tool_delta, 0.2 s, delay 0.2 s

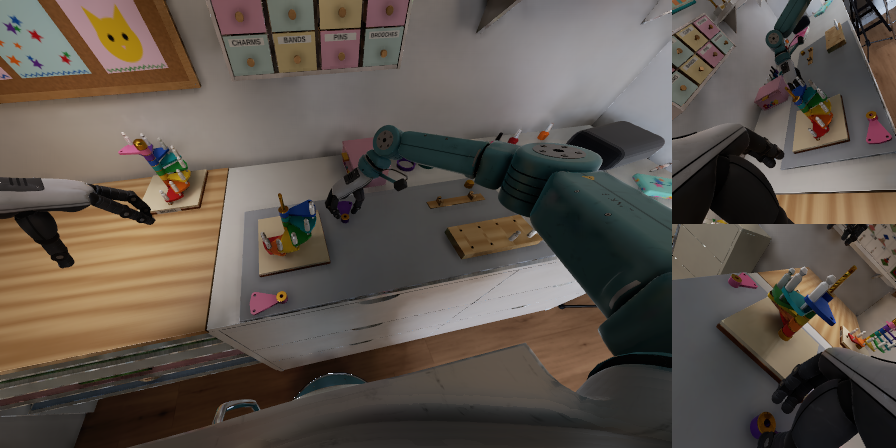R 27 489 428, 0 100 0, -98 0 -19, 31, tips 15 24 124, 23 70 126, 7 69 125. L -371 306 212, 0 100 0, -68 0 -73, 96, tips 15 12 123, 21 -106 124, 4 -106 125. Base. Head -12 52. Camera 537, 0 79 62, 100 0 0

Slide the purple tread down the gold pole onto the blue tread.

R500500521500500500501t500500500i500500500m500500500 L500500500 B500500500 E500500
